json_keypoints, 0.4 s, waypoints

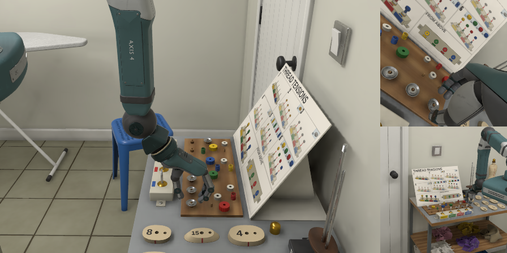R 511 -139 45, 0 0 -100, 95 -33 0, 34, tips 15 22 124, 21 71 125, 4 71 125. Camera 329 -836 615, 22 86 -46, 97 -25 0
{"arm": {"points": [510.9, -138.8, 165.3, 485.2, -129.9, 45.3, 536.5, -147.5, 45.2], "thumb": [14.9, 22.2, 124.4], "index": [21.5, 71.5, 125.1], "middle": [4.2, 71.4, 125.4]}}

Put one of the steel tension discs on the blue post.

{"arm": {"points": [510.6, -137.8, 144.1, 484.9, -129.0, 24.1, 536.4, -146.7, 24.1], "thumb": [15.0, 22.2, 124.4], "middle": [4.2, 71.5, 125.3]}}
